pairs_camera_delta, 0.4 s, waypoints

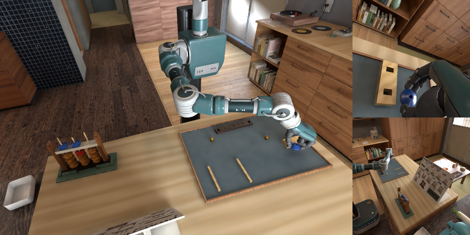R 467 106 768, 8 77 63, 99 3 -16, 26, tips 15 26 124, 24 66 125, 6 67 125, -10 40 59, -21 40 54. Base. Camera 1444, -6 -77 -64

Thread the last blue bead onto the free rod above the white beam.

position x=-91 y=-23 z=-23 rotation rx=+0.9 ry=+5.8 rz=+5.0 grip=-1 thumb thumb_x=-1 thumb_y=+1 thumb_z=-1 index index_x=+0 index_y=+1 index_z=-1 middle middle_x=+0 middle_y=-3 middle_z=-1 ring ring_x=-1 ring_y=+2 ring_z=+1 little little_x=+0 little_y=+0 little_z=+0 | base forward=+0 left=+0 turn_left=+0.0
